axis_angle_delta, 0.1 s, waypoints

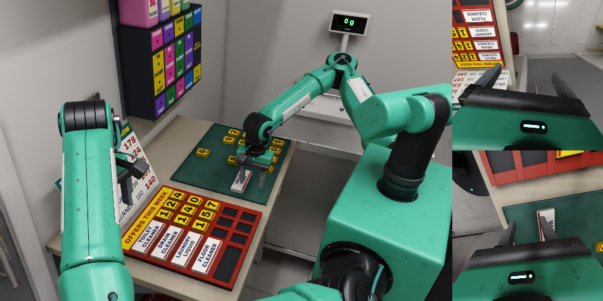R 465 -186 964, 0 1 -100, 98 21 0, 53. L 520 360 1211, 0 0 -100, 0 100 0, 110. Camera 65 701 1730, 41 -72 -56, -85 -52 5

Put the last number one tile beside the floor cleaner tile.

right position: 0.8 -5.3 0.0; rotation: -0.51 -0.22 -0.83 0.8
left position: 0.0 0.0 0.0; rotation: 0.99 -0.03 -0.15 0.1
